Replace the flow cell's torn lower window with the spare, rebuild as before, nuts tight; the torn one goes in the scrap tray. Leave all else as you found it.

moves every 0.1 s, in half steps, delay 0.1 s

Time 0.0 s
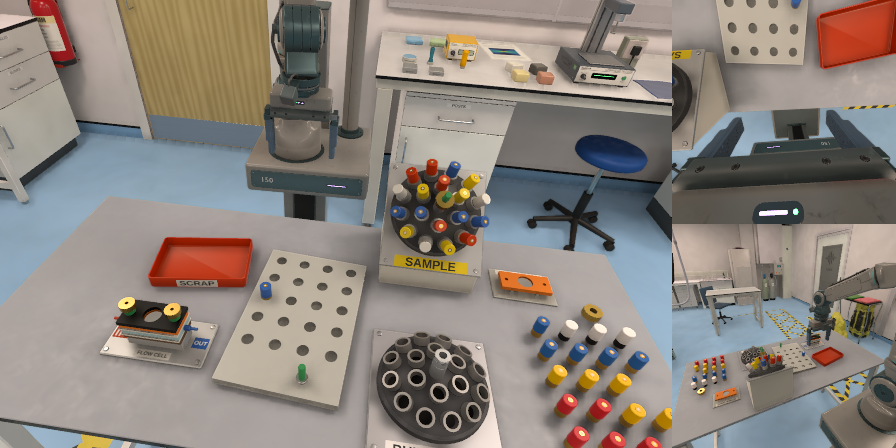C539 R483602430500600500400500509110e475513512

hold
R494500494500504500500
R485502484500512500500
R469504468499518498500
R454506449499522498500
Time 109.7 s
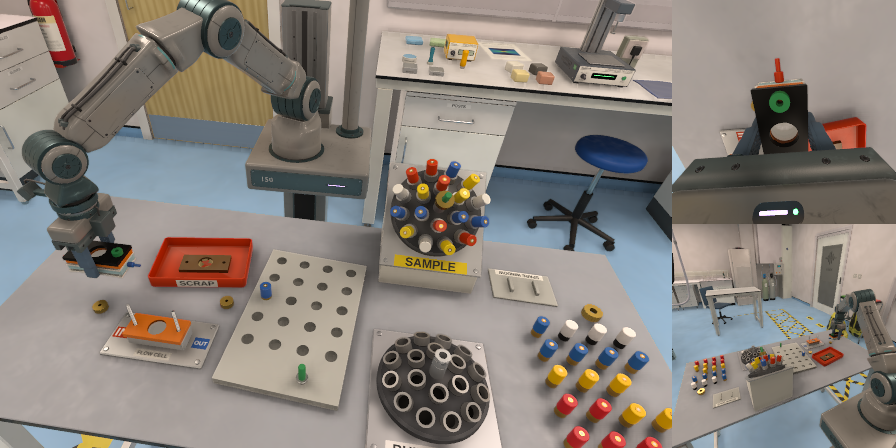C539 R392642386499600501512499599052e441548450

R564468448
R566470447
R566474447
R567478446
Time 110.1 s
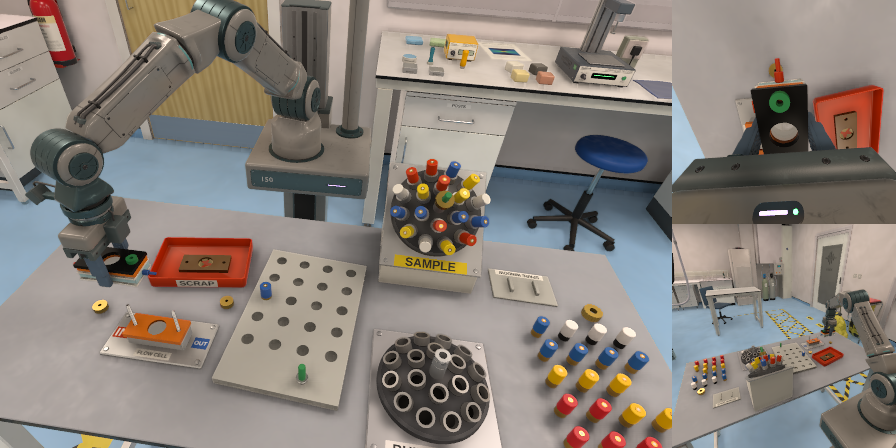C539 R405635375499600501512499599052e448549447

R567482446
R566488447
R557500452
R548510461
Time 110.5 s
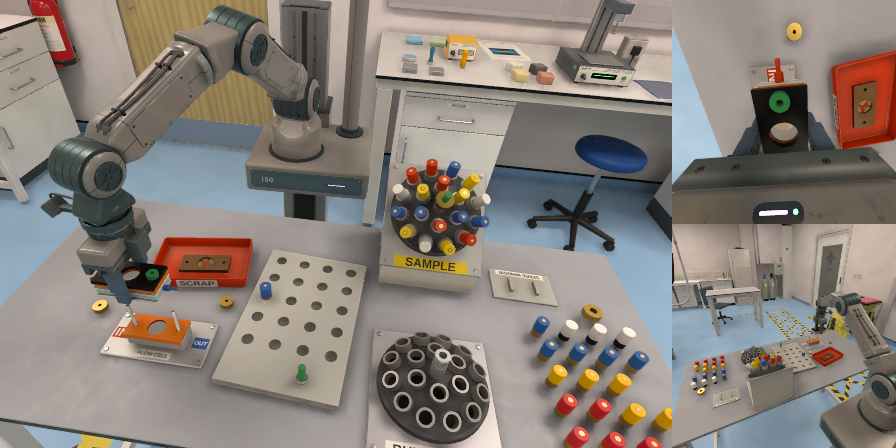C539 R419633363499600501512499599052e454553442

R528520477
R511522491
R500514500
hold
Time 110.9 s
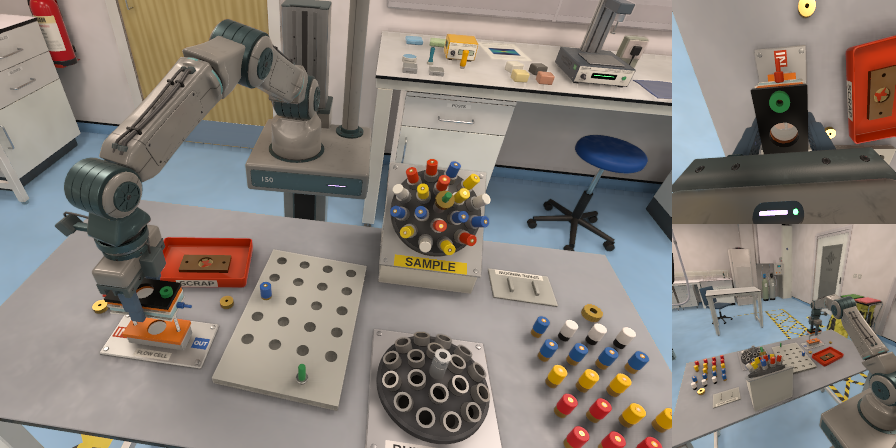C539 R424637359499600501512499599052e456557438

hold
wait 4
R500500500500502500500
R500504500
R501508502
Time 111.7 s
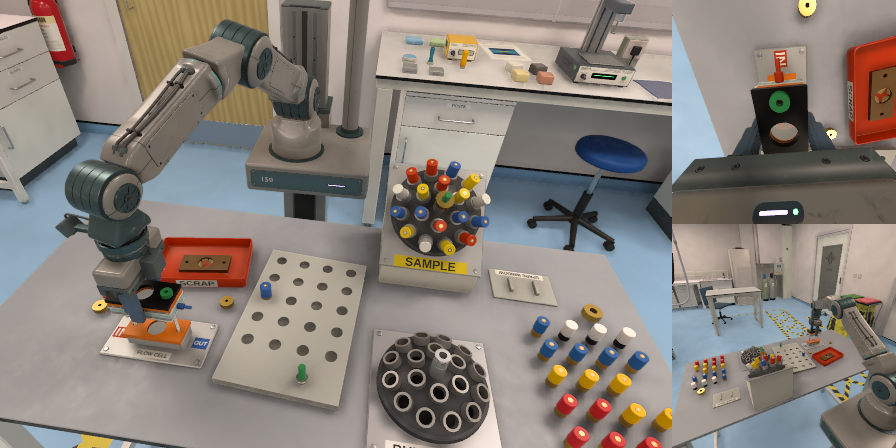C539 R424638359499600501513500599052e456558438

R499508503
R501508502
R500508500
R500510500
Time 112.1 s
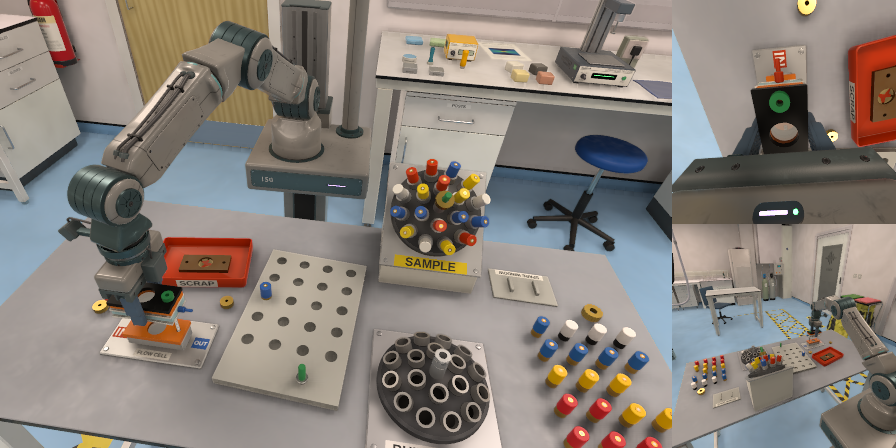C539 R424640359499600501513499599052e456558438

R500508500
R500508500
R500508500
R501508502
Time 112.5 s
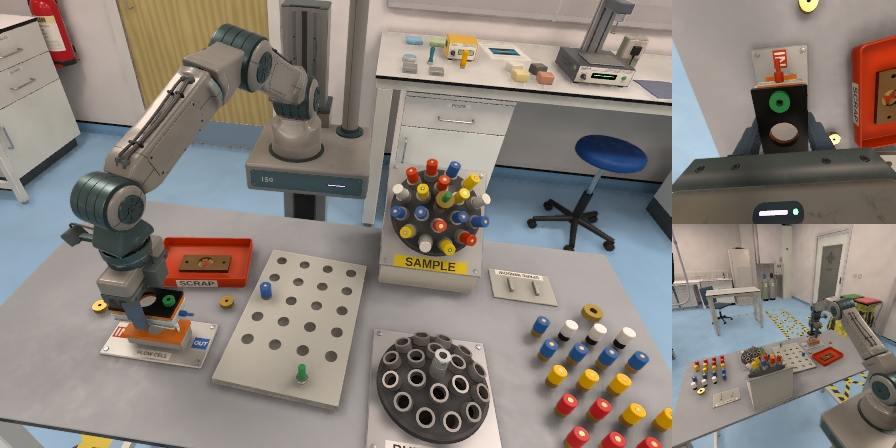C539 R424642359499600501513500599052e456559437

R498508501
R500508500
R500508500
R501508502
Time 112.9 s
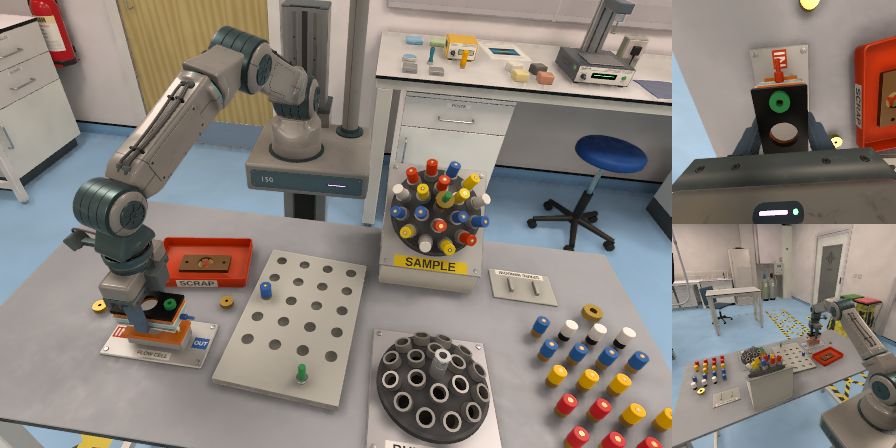C539 R424645359499600501513500599052e456560437

R501508502
R500510500
R500510500
R498508501
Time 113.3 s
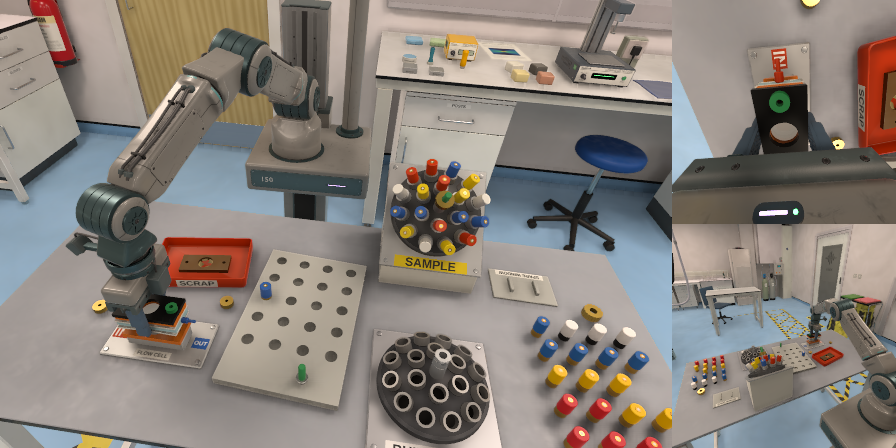C539 R424647359499600501513499599052e456561436

R499508503
R500508500
R500508500
R500508500
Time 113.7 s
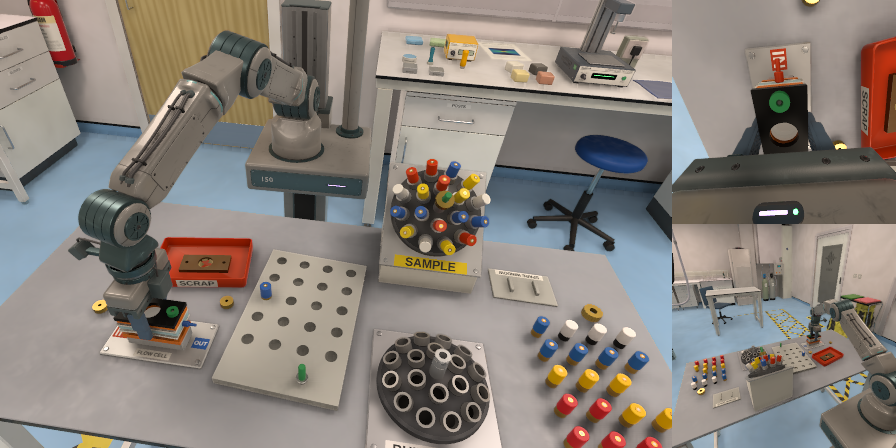C539 R424650359499600501513499599052e456562436

R501508502
R501508502
R500506500
hold
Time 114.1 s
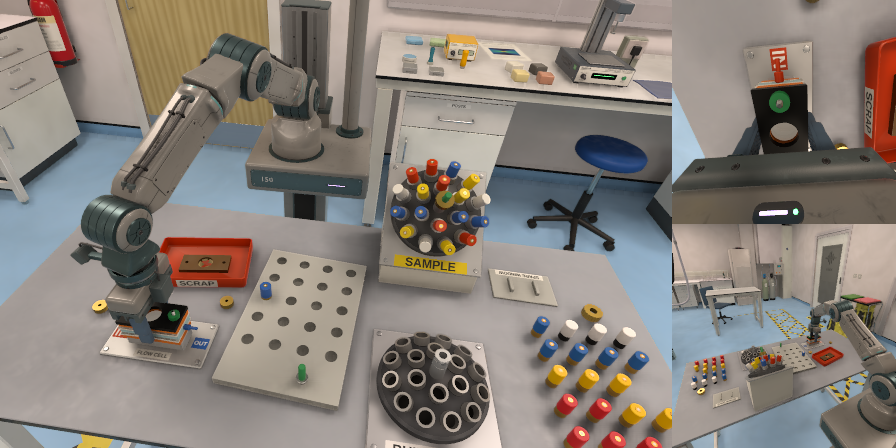C539 R424652359499600501513499599052e456562435

hold
R500502500499500498510
R500502500499500498509
hold
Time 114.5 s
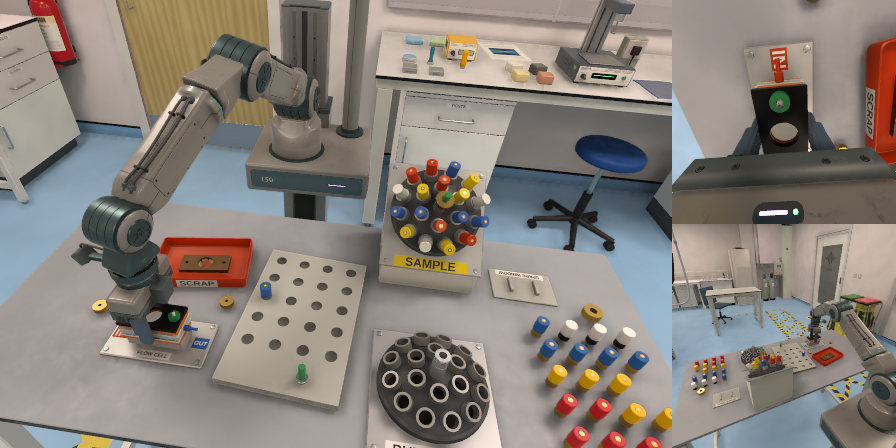C539 R424652359499600500513500599062e456563435

hold
R501498502
R499488503
R500472500
R500448500
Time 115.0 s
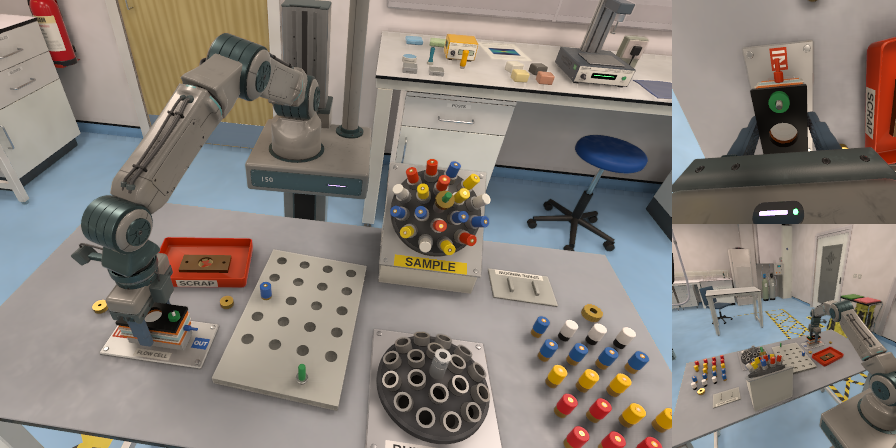C539 R424652359500600500513500599061e456562436

R498430501500498500500
R486424507500484500500
R468430514501468502500
R446454524503446501500
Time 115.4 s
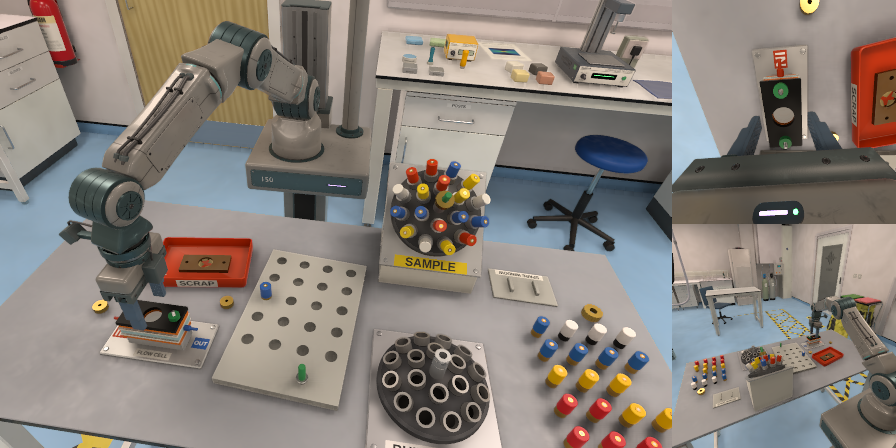C539 R423639360500600500509500600061e455557438

R432476531500428500500
R422498535500416500500
R422506535500410500481
R426518533500406500500
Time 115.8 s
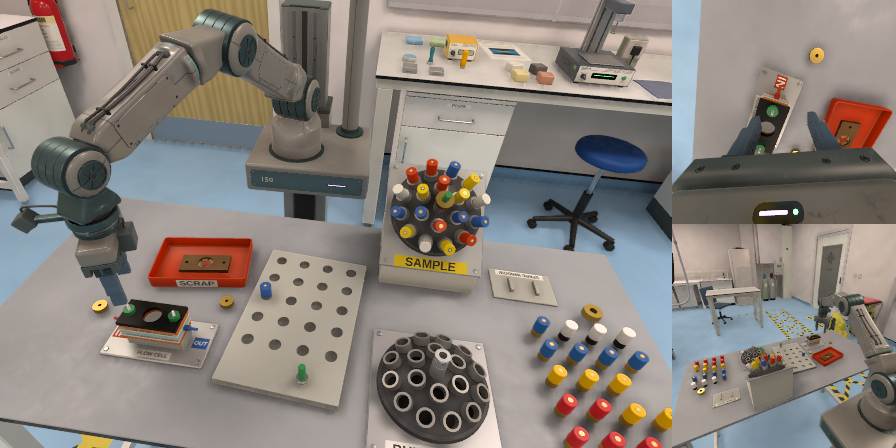C539 R410633366500600500463500593061e447554443

R428532533500404500500
R436546530500404500500
R447558525500404500500
R462568518501408502500
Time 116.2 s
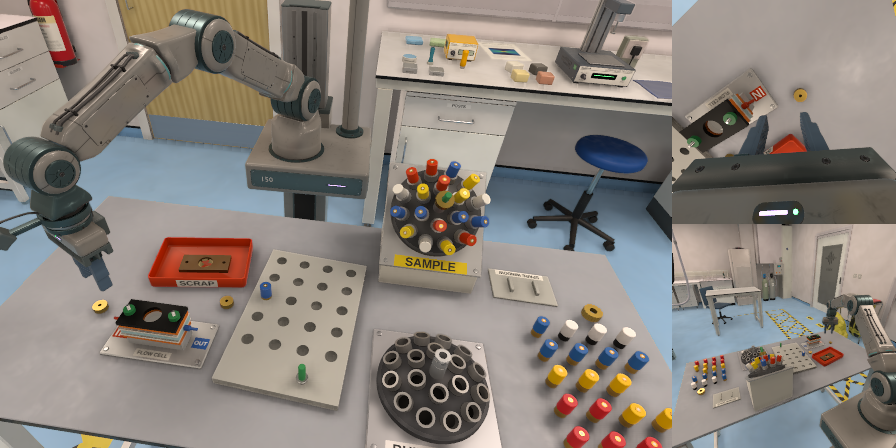C539 R395639372500600500413500550042e436556447

R473570510501412502500
R487558506500420500500
R495540503500430500500
R498520501498456501500
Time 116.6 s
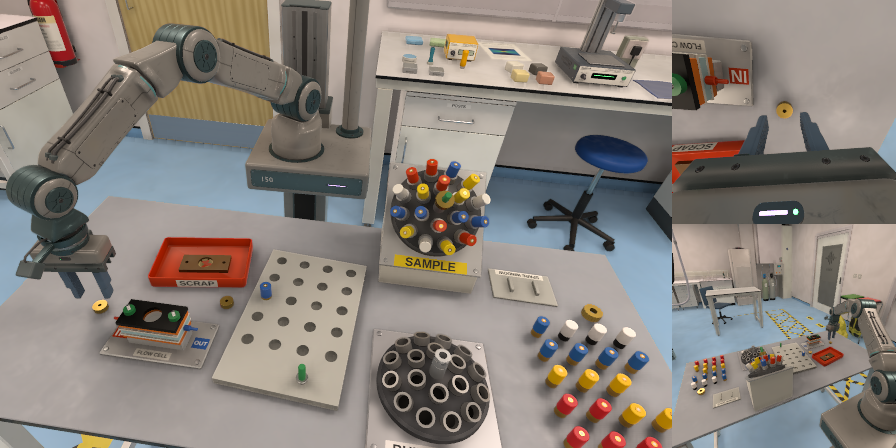C539 R390652375500600501401500489042e428562447

hold
hold
hold
R500508500
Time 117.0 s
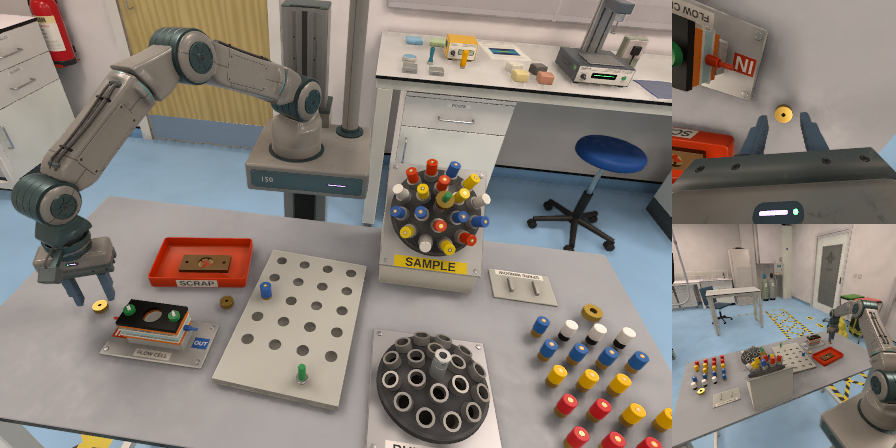C539 R389655375500600500404500470042e427563448

R502518499
R501528502
R501532502
R500524500
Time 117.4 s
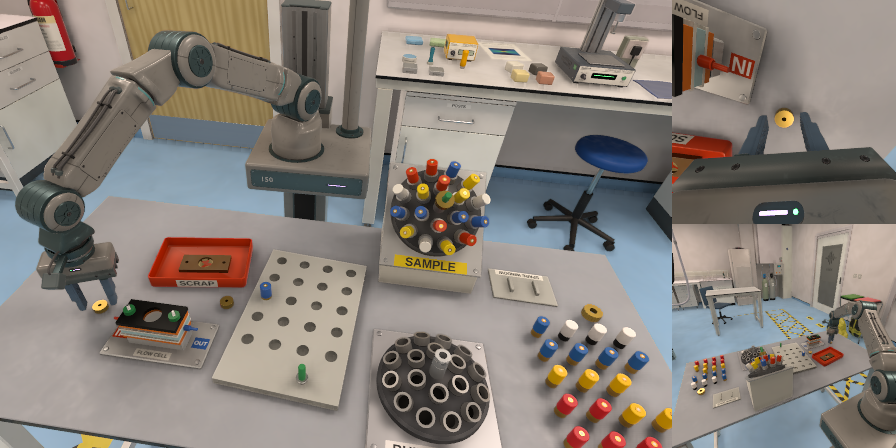C539 R390659375500600500404500471042e426564447

R500512500
R500502500
hold
R500500500500500500477
